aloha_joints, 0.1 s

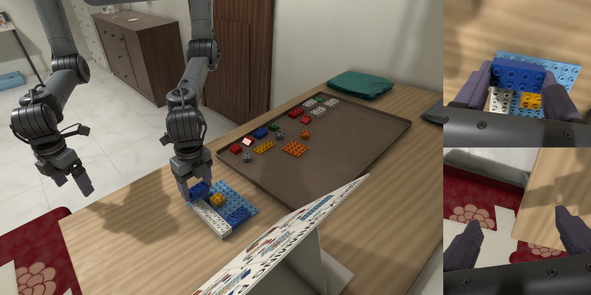R joints 9 -2 -6 87 -10 -97 46, 483 -180 78, 0 0 -100, 50 87 -1, 94. L joints 18 -4 -12 71 16 -90 31, 524 152 49, 0 0 -100, -56 83 0, 62. Torso joints 522. Base. Camera 1018 210 560, -79 3 -61, 10 99 -7
[0.310, -0.077, -0.217, 1.241, 0.286, -1.563, 0.535, 0.66, 0.165, -0.036, -0.101, 1.520, -0.181, -1.695, 0.809, 1.00, 0.522, 0.000, 0.000, 0.000]

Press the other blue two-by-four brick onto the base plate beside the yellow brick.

[0.315, -0.087, -0.203, 1.191, 0.279, -1.516, 0.532, 0.56, 0.166, -0.036, -0.101, 1.520, -0.181, -1.695, 0.809, 1.00, 0.522, 0.000, 0.000, 0.000]
